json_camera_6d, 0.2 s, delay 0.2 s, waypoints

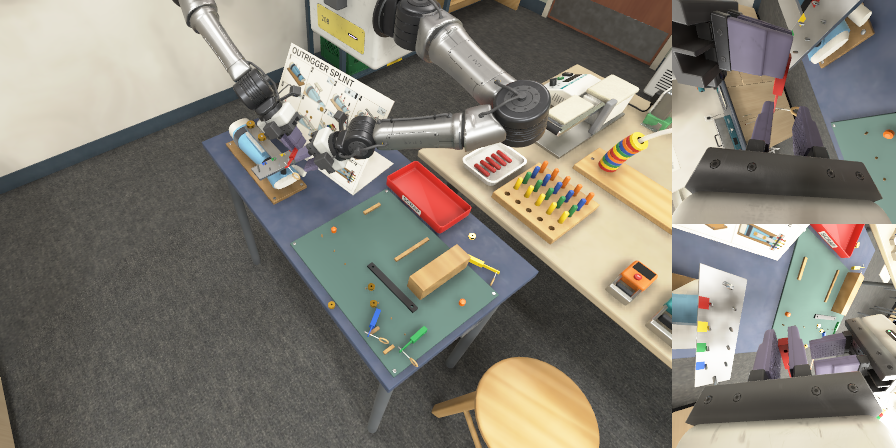R -103 -211 1059, 55 65 52, 76 -13 -64, 13. L -76 -162 1010, -77 19 61, 58 61 55, 26. Base. Camera 927, -1 -60 -80
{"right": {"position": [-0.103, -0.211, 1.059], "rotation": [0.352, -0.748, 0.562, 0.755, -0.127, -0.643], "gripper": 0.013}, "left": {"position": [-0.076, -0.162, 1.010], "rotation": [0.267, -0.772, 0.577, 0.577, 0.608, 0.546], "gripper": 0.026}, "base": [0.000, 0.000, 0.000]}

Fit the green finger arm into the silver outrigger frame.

{"right": {"position": [-0.105, -0.213, 1.062], "rotation": [0.302, -0.760, 0.575, 0.789, -0.139, -0.598], "gripper": 0.000}, "left": {"position": [-0.058, -0.139, 1.002], "rotation": [0.130, -0.795, 0.593, 0.635, 0.526, 0.566], "gripper": 0.026}, "base": [0.000, 0.000, 0.000]}
